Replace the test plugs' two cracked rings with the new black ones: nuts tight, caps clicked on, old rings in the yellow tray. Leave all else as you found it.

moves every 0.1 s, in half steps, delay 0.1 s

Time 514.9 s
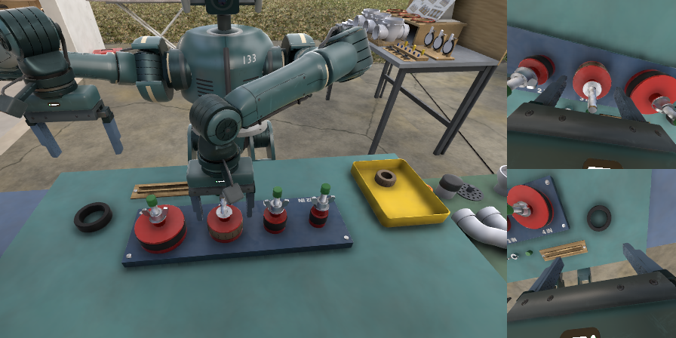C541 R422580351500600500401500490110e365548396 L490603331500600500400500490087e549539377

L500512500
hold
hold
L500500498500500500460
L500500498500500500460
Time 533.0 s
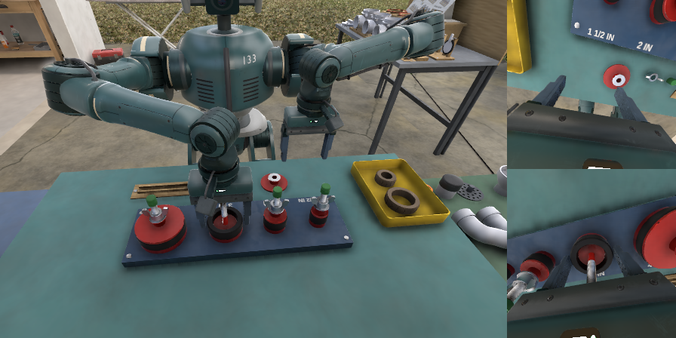C541 R491610332500600500401500490082e422550362 L536599373500600500401500490091e601537410

hold
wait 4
R500496500500500500523
R500470500e502476506
R500438500e503462510
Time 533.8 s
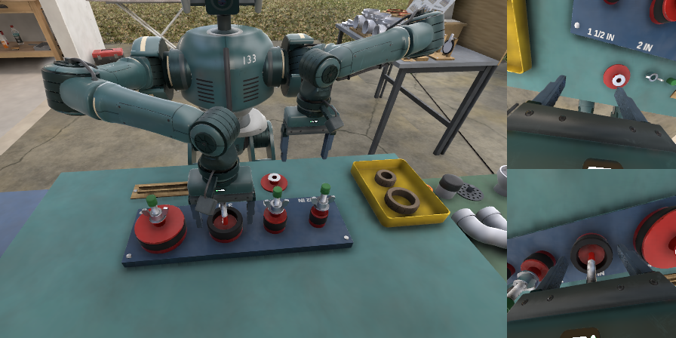C541 R490609332500600500401500490096e422550362 L536599373500600500401500490091e601537410

R496414504e499460512
R486404505 L496502500
R463410509 L478508496
R443424518 L458516495
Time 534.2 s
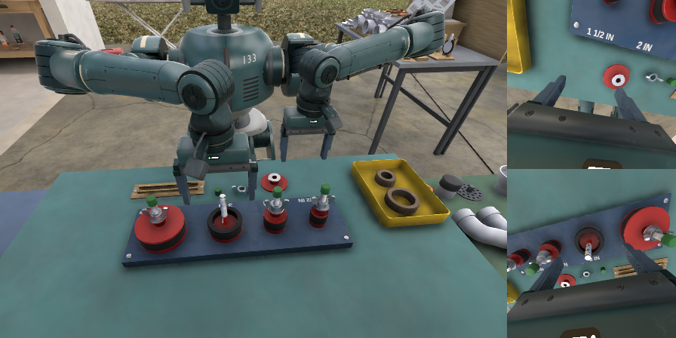C541 R488590332500600500401500490110e421541364 L535599373500600500401500490091e601537410

R422448524 L440522494
R408472527 L434526493e447488450
R402490529 L444524494
R400498529e407504537 L460516495
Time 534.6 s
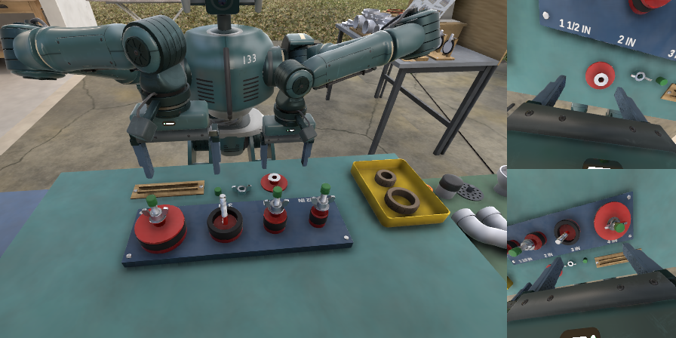C541 R470580337500600499401500490110e406537370 L522604372501600500401501490091e592535400

R402500529 L480508499
R400500531 L494502500
R400500529
R400502529
